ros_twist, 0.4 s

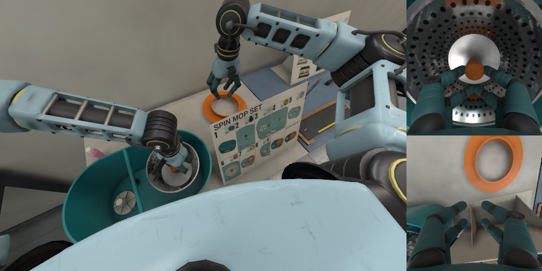R 457 -195 252, 0 -2 -100, 0 -100 2, 24, tips 18 -20 131, 19 20 131, -19 21 131, -19 -21 132. L 280 26 143, 0 0 -100, 70 71 0, 25, tips 19 21 130, 19 -20 130, -19 -5 125, -19 5 125. Base. Camera 116 -19 612, 45 -14 -88, -29 -96 0

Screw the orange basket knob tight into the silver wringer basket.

right_twist: {linear: {x: 0.000, y: 0.000, z: 0.000}, angular: {x: 0.00, y: 0.00, z: 0.00}}
right_gripper: {position: 0.024}
right_thumb: {thumb_x: 0.000, thumb_y: 0.000, thumb_z: 0.000}
right_index: {index_x: 0.000, index_y: 0.000, index_z: 0.000}
right_middle: {middle_x: 0.000, middle_y: 0.000, middle_z: 0.000}
right_ring: {ring_x: 0.000, ring_y: 0.000, ring_z: 0.000}
left_twist: {linear: {x: -0.037, y: -0.010, z: -0.001}, angular: {x: -0.01, y: 0.01, z: -2.04}}
left_gripper: {position: 0.009}
left_thumb: {thumb_x: 0.000, thumb_y: -0.011, thumb_z: -0.008}
left_index: {index_x: 0.000, index_y: 0.014, index_z: -0.015}
left_middle: {middle_x: 0.000, middle_y: 0.009, middle_z: -0.004}
left_ring: {ring_x: 0.000, ring_y: -0.010, ring_z: -0.003}
cmd_vel: {linear: {x: 0.000, y: 0.000}, angular: {z: 0.000}}
